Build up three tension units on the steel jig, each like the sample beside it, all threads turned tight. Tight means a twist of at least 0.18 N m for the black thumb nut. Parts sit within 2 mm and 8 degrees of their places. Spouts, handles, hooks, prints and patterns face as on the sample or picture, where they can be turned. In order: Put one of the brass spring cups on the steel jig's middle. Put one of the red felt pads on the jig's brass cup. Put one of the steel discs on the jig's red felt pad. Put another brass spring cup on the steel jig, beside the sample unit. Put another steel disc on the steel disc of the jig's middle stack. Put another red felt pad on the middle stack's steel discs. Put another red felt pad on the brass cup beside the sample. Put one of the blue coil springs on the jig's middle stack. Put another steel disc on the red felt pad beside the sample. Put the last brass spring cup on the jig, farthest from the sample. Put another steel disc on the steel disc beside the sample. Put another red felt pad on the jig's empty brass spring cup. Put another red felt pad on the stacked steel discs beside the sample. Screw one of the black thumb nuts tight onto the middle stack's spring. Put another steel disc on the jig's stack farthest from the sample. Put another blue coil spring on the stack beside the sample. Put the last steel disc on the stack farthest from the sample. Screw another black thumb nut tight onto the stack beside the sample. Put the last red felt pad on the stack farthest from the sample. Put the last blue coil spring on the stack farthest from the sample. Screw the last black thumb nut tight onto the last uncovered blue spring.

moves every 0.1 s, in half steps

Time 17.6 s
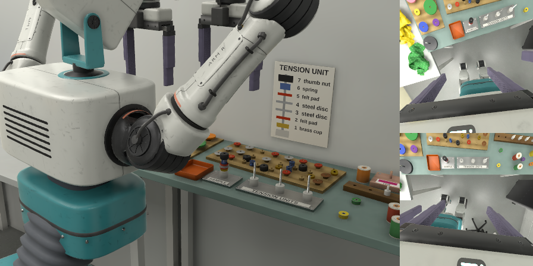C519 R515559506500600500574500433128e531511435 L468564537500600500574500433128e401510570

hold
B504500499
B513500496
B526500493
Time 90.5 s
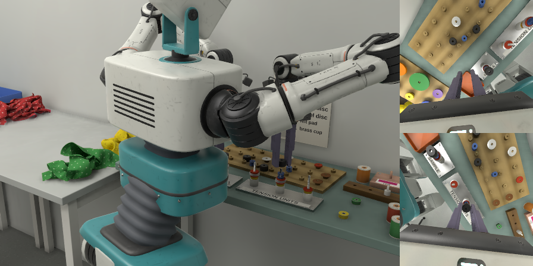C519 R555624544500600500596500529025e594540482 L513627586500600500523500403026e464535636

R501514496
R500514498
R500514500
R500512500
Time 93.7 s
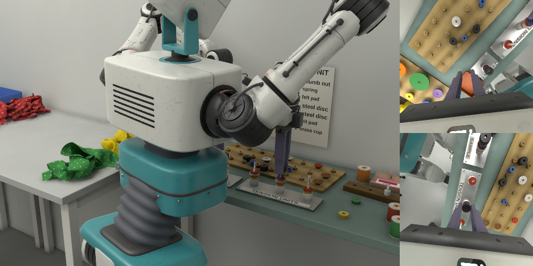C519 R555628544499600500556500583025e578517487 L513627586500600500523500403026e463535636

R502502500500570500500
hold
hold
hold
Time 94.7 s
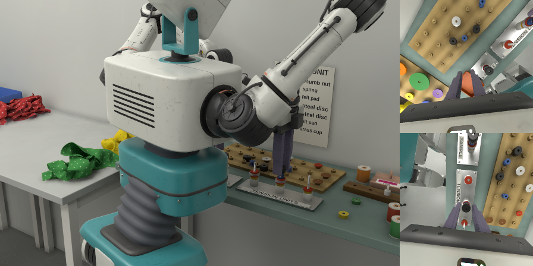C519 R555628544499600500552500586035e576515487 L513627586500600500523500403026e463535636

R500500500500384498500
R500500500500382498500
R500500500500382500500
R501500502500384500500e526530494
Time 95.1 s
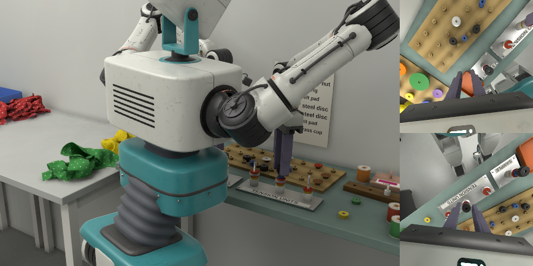C519 R555628544500600500466500594035e584524485 L513627586500600500523500403026e463535636

R501500502500384500500
R500500500500382500500
R498502500500382500500e518528494
R500500500500382500500
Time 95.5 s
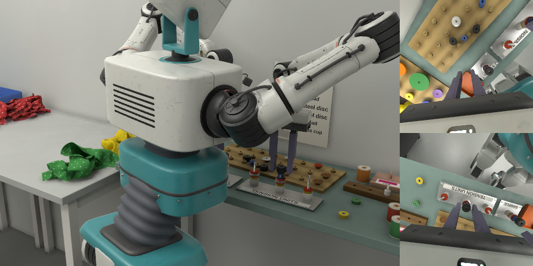C519 R555628544500600500406500533035e589530484 L513627586500600500523500403026e463535636

R500500500500382500500
R500500500502382500500e514522495
R500502500500382500500
R500500500500382500500
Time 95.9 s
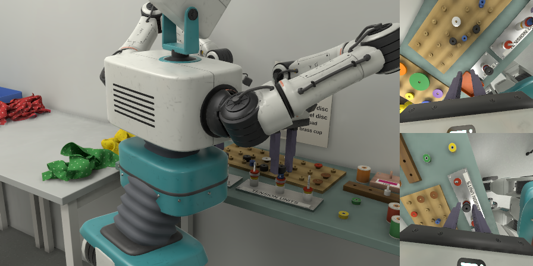C519 R555628544500600500415500447035e592535484 L513627586500600500523500403026e464535636

R500500500500384500500e511522496
R500500500500384500500
R498500500500382500500e508518500
R500502500500382500500
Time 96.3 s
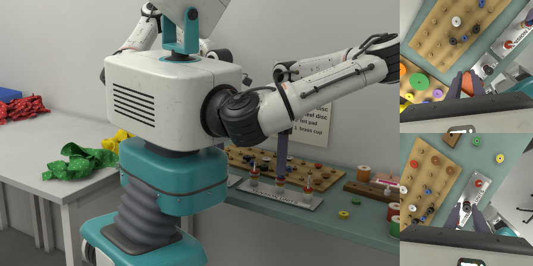C519 R555628544500600500488500401035e594540483 L513627586500600500523500403026e464535636

R500502500500382500500
R500500500500382500500e506516499
R500500500500382500500
R500500500500382498500
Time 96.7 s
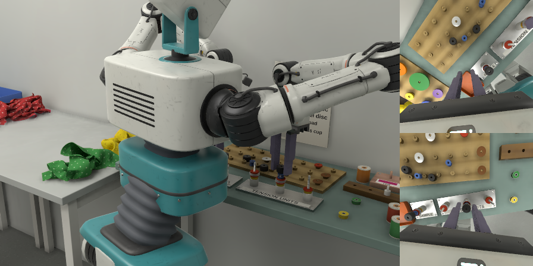C519 R555629544500600500570500429035e596545483 L513627586500600500523500403026e464535636

R500500500500382500500e504514501
R500500500500382500500
R500500500500382500500
R500500500500390498479e504510501
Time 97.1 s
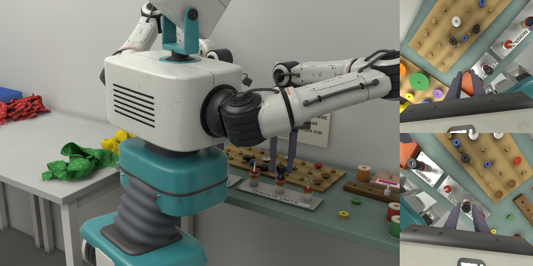C519 R555629544500600500600500509035e597549483 L513627586500600500523500403026e464535636

R500500500500432500500
R500500500500476500500
hold
hold
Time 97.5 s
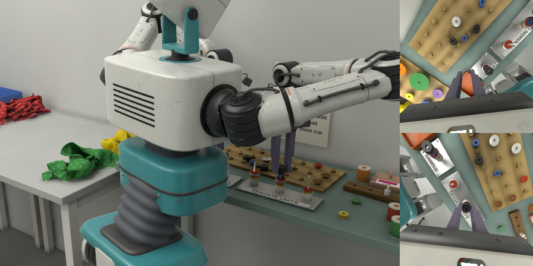C519 R555628544500600500596500529025e597549483 L513627586500600500523500403026e464535636

hold
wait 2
R500500500500550500500
R500500500500600500500e496488501
R500500500500616500500
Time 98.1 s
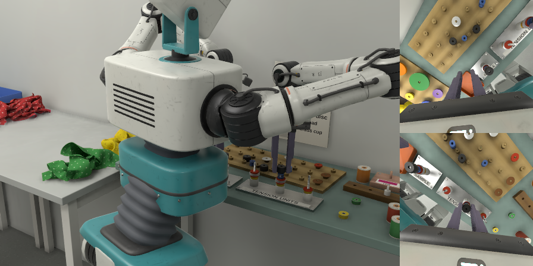C519 R555629544500600500598500482025e597548483 L513627586500600500523500403026e464535636

R500500500500618500500e494482501
R500500500500618500500
R500500500500618500500e494480501
R498500500500618500500
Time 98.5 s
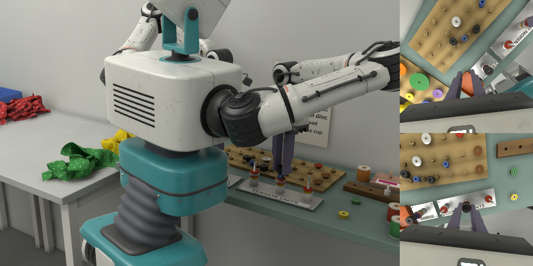C519 R555629544500600500547500412025e596544483 L513627586500600500523500403026e464535636

R498500501500618500500e493480502
R498500501500618502500
R498500501500618502500e492480500
R498500501500618500500
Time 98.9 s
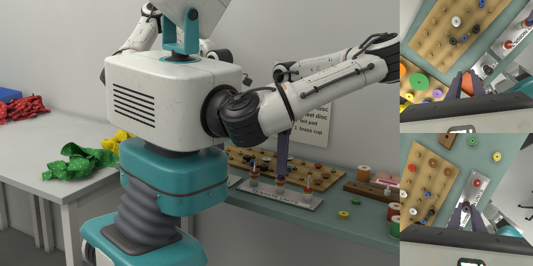C519 R555629543500600500461500408025e594540483 L513627586500600500523500403026e464535636

R498500501500618500500
R500500502502618500500e489478502
R499500504502618500500
R499500504502618500500e487476501
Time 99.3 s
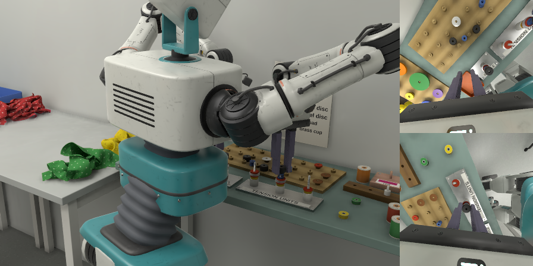C519 R555629543500600500404500473025e592535484 L513627586500600500523500403026e464535636

R499500504502618500500
R499500504502616500500e485474503
R499500504502616500500
R501500504500618500500
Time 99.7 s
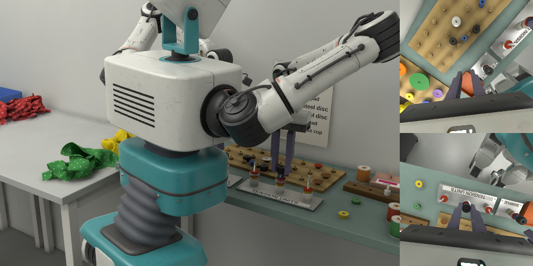C519 R555629543500600500418500558025e589530484 L513627586500600500523500403026e464535636

R501500502500618500500e478470505
R501500502500618500500
R501500502500618498500
R501500502500618498500
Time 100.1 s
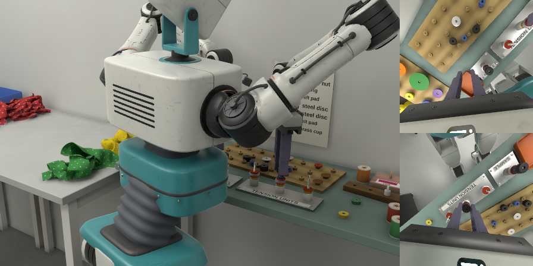C519 R554629543500600500494500600025e584524485 L513627586500600500523500403026e463535636

R501500502500618500500e468462513
R501500502500618500500
R502500500500610500510
R502500500500568500500
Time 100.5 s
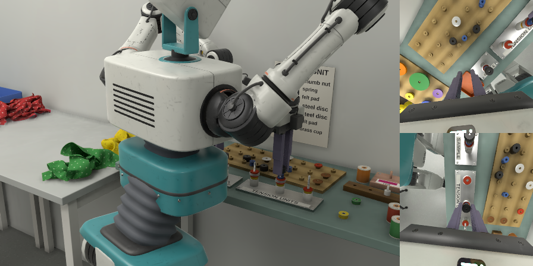C519 R555629544499600501569500572025e577516488 L513627586500600500523500403026e464535636

R502500500500524498500
hold
hold
hold
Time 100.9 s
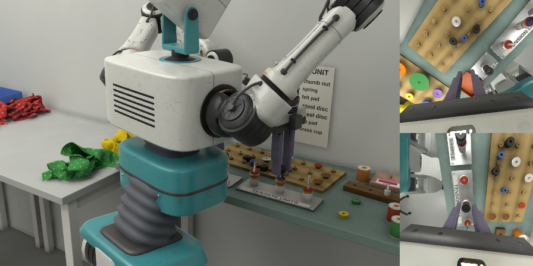C519 R555629544500600501572499569035e576515488 L513627586500600500523500403026e464535636

R500500500498450500500
R500500500498400500500
R500500500500384500500
R500500500500382500500
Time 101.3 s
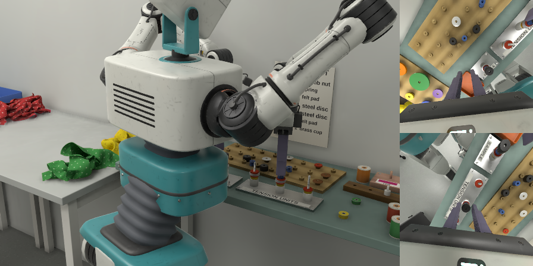C519 R555629544500600500511500599035e581520487 L513627586500600500523500403026e464535636

R500500500500382500500
R500500500500382500500e523530491
R500502500500382500500
R500502500500382500500
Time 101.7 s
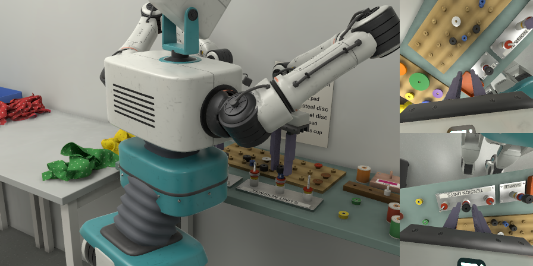C519 R555629544500600500429500570035e587528485 L513627586500600500523500403026e463535636

R500500500500384500500e518526494
R500500500500384500500
R500500500500382500500
R500500500500382500500e513522497
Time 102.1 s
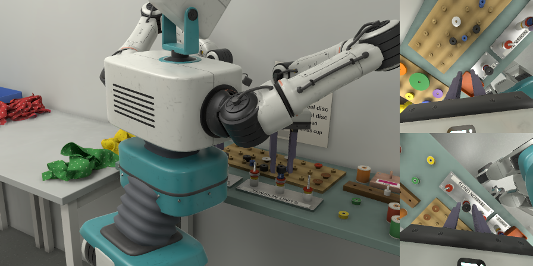C519 R555629544500600500401500489035e591534484 L513627586500600500523500403026e463535636

R500500500500382500500
R500500500500382500500
R500500500500382500500e509520496
R500500500500382500500
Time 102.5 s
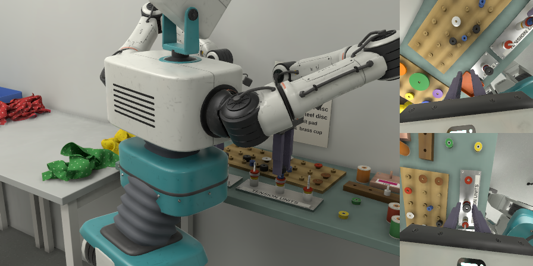C519 R555629544500600500447500415035e593539483 L513627586500600500523500403026e464535636

R498500500500382500500
R500500500500382500500e506516499
R500502500500382500500
R500500500500384500500
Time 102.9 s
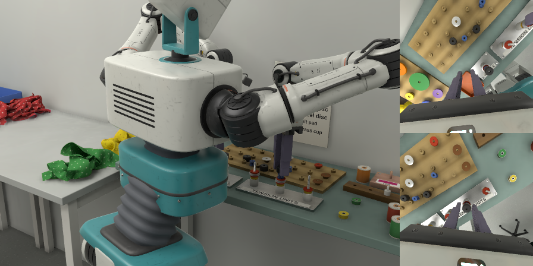C519 R555629544500600500533500405035e595543483 L513627586500600500523500403026e463535636

R500500500500384500500e506516501
R500500500500382500500
R500500500500382498500e504514501
R500500500500390498480
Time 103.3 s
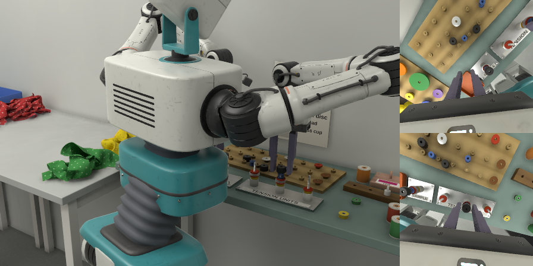C519 R555629544500600500594500465035e597547483 L513627586500600500523500403026e464535636

R500500500500432500500
R500500500500476500500
hold
hold
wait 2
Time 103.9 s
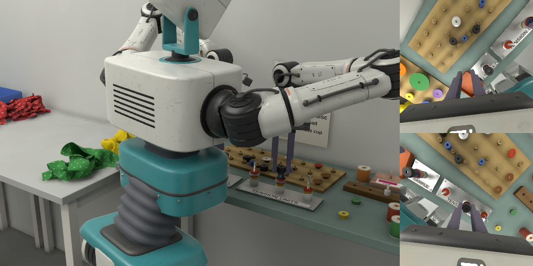C519 R555629544500600500599500485024e597548483 L513627586500600500523500403026e463535636

R500500500500550500500e496488501
R500500500500600500500
R500500500500616500500e494480501
R500500500500618500500
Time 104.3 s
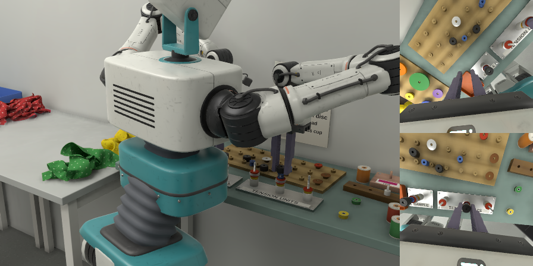C519 R555629544500600500574500432024e596545483 L513627586500600500523500403026e463535636

R498500500500618500500
R498500501500618502500e493482502
R498500501500618502500
R498500501500618500500
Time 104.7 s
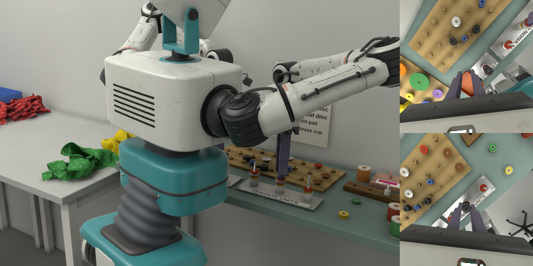C519 R555629543500600500493500400024e595542483 L513627586500600500523500403026e464535636

R498500501500618500500e491480502
R498500501500618500500
R500500502502618500500e487474501
R499500504502618500500
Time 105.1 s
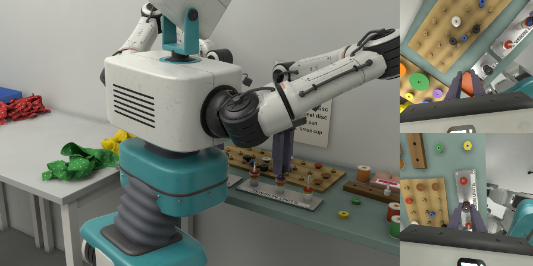C519 R555629543500600500418500443024e592537483 L513627586500600500523500403026e463535636

R499500504502618500500
R499500504502618500500e487476503
R499500504502618500500
R499500504502618500500e485474503
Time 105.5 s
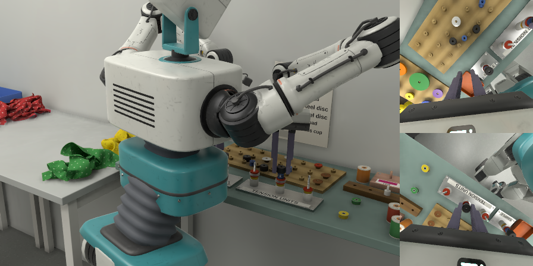C519 R555629543500600500404500528024e590532484 L513627586500600500523500403026e464535636

R501500504502618500500
R501500502502616500500e479470503
R501500502502618500500
R501500502500618500500
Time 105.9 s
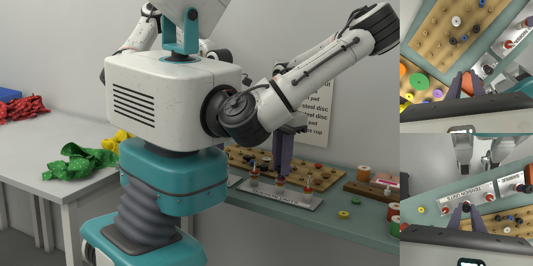C519 R555629543500600500462500592024e586526485 L513627586500600500523500403026e464535636

R501500502500618500500
R501500502500618500500e469464509
R501500502500618500500
R502500500500610500510
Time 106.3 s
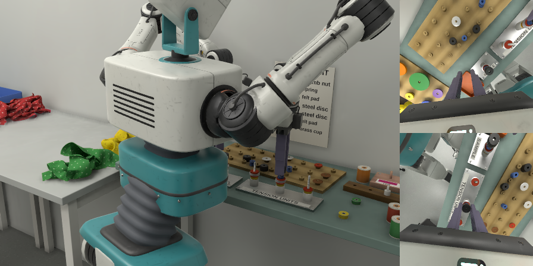C519 R554629544500600500548500588024e579518487 L513627586500600500523500403026e464535636

R502500500500568500500
R502500500500524500500
hold
hold
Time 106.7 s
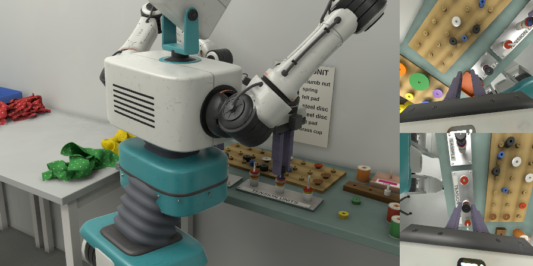C519 R555629544500600500573500569035e577516488 L513627586500600500523500403026e463535636

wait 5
R498500500
hold
hold
hold
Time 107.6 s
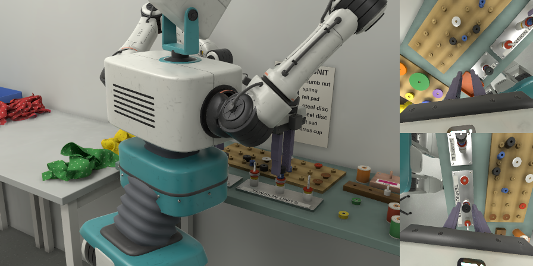C519 R555629544500600500572500569034e577516488 L513627586500600500523500403026e463535636

R500502500500450500500
R500502500500400498500
R500500500500384498500
R500498500500384500500
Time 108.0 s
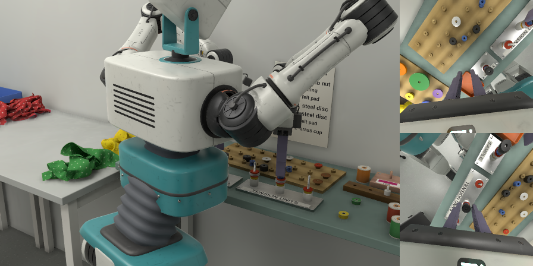C519 R554629544500600500510500599034e582521486 L513627586500600500523500403026e463535636

R500500500500382500500e527532490
R502500500500382500500
R500500500500382500500
R500500500500382500500e518526494
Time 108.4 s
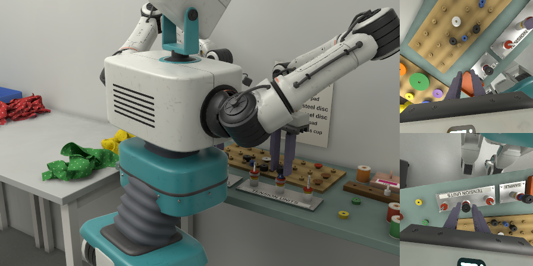C519 R555629544500600500429500570034e588529485 L513627586500600500523500403026e463535636

R500500500500382500500
R498500500500382500500
R500500500500384500500e515524495
R500500500500384500500
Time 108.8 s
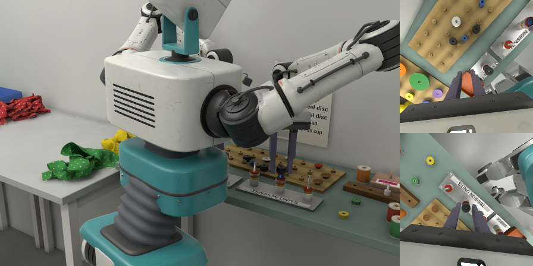C519 R554629543500600500401500489034e591534484 L513627586500600500523500403026e463535636

R500500502500382500500e513522497
R500502500500382500500
R500500500500382500500e511522496
R500500500500382500500
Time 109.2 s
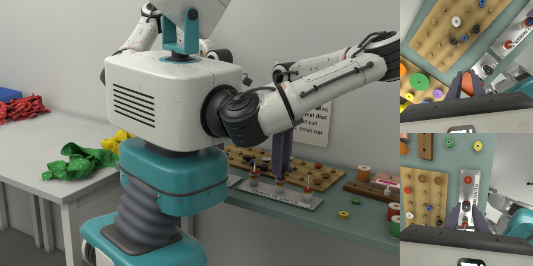C519 R555629544500600500447500415034e594539483 L513627586500600500523500403026e463535636

R500500500500382500500e507516498
R500500500500382500500
R500500500500382500500e506516499
R500502500500382500500
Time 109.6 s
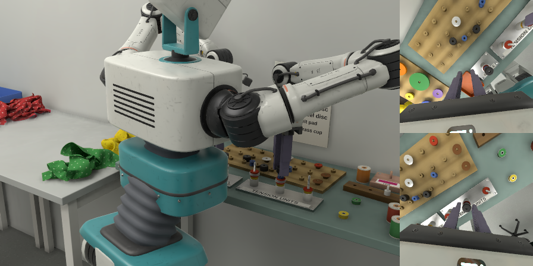C519 R554629544500600500533500405034e595543483 L513627586500600500523500403026e463535636

R500500500500382500500
R500500498500384500500e504514501
R500500500500384498500
R500500500500390498480
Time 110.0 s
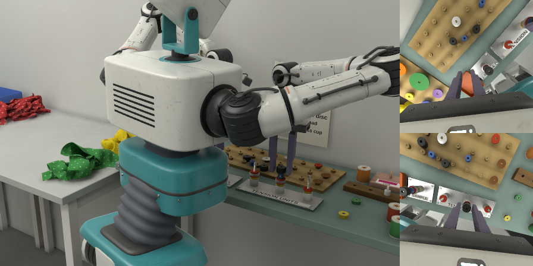C519 R554629543500600500594500465034e597547483 L513627586500600500523500403026e464535636

R500500500500432500500
R500500500500476500500
hold
hold
hold
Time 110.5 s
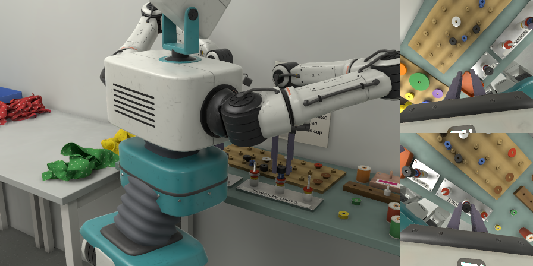C519 R555629543500600500599500485025e597549483 L513627586500600500523500403026e464535636

R498500501500550500500e496486501
R498500501500600500500
R498500501500618502500e494482501
R498500501500620502500
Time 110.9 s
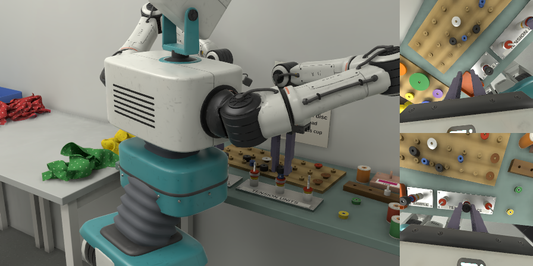C519 R555629543500600500574500433025e596546483 L513627586500600500523500403026e463535636

R498500501500620500500
R498500501500620500500e494480501
R498500501500618500500
R498500501502618500500e492478500
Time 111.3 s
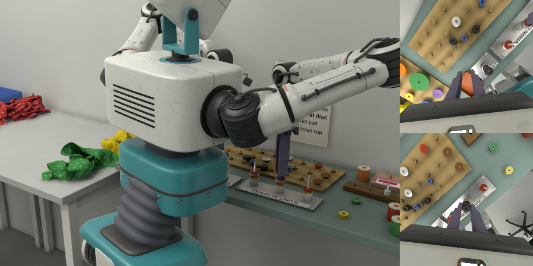C519 R555629543500600500494500400025e595542483 L513627586500600500523500403026e463535636

R498500501502620500500
R498500501501618502500e490478500
R498500501501618502500
R498500500500618500500
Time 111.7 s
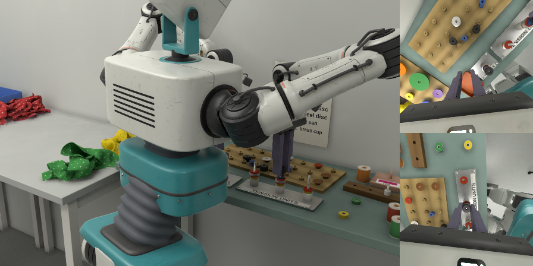C519 R555629543500600500418500443025e593537483 L513627586500600500523500403026e464535636

R498500500500618500500e489478504
R498500500500618500500
R498500500500618500500e485474503
R498500500500618500500
